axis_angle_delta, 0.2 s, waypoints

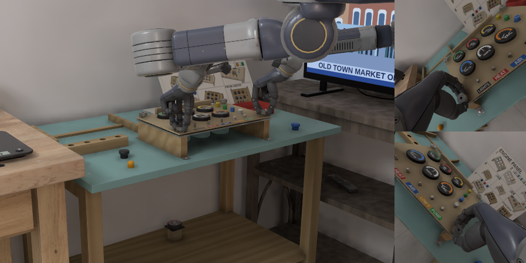R 577 -160 91, -1 0 -100, 97 25 0, 17, tips 15 29 124, 24 62 126, 7 61 126, -10 41 57, -22 41 52. L 576 160 90, 0 1 -100, -100 8 0, 17, tips 16 -30 124, 24 -61 125, 6 -63 125, -10 -42 57, -22 -41 51. Base. Camera -642 1024 500, 77 -58 -27, -60 -80 1

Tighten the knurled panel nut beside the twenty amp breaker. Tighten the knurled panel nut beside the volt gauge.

right position: -0.2 0.1 0.0; rotation: 0.00 -0.01 -1.00 33.2; gripper: 0.3; thumb: 0.3 1.6 -0.5; index: -0.3 -1.1 -0.4; middle: -0.1 -1.2 -0.5; ring: -0.1 0.1 -0.1; little: 0.0 0.0 0.0
left position: 0.1 0.2 0.0; rotation: -0.02 0.01 -1.00 32.2; gripper: 0.2; thumb: 0.0 -1.8 -0.6; index: -0.2 0.8 -0.2; middle: -0.1 0.8 -0.4; ring: 0.0 -0.1 -0.1; little: 0.0 -0.1 -0.1
base: 0.0 0.0 0.0
